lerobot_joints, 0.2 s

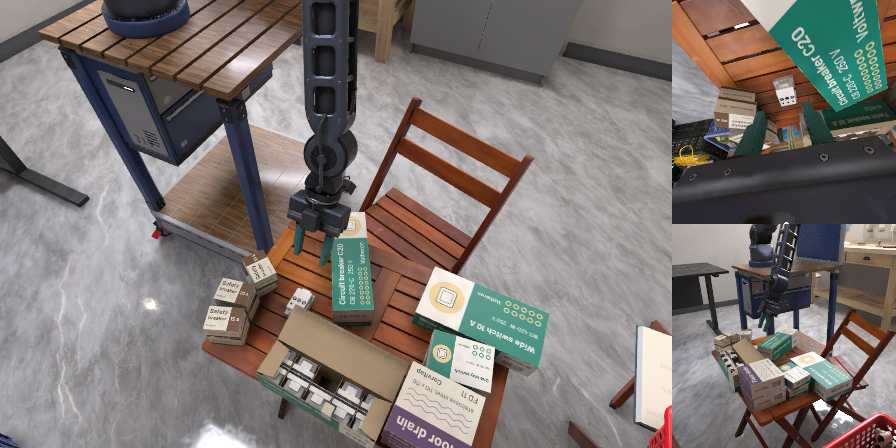R joints -88 60 -24 105 -20 11 97, 467 548 641, 42 0 -91, 0 100 0, 48. Camera 850 795 1331, -55 -27 -79, -45 89 0
{"j1.pos": -88.5, "j2.pos": 60.5, "j3.pos": -23.7, "j4.pos": 105.5, "j5.pos": -19.8, "j6.pos": 11.3, "j7.pos": 96.7, "grip.pos": 44}

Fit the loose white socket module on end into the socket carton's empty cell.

{"j1.pos": -88.7, "j2.pos": 60.6, "j3.pos": -23.9, "j4.pos": 105.6, "j5.pos": -19.9, "j6.pos": 10.9, "j7.pos": 96.7, "grip.pos": 41}
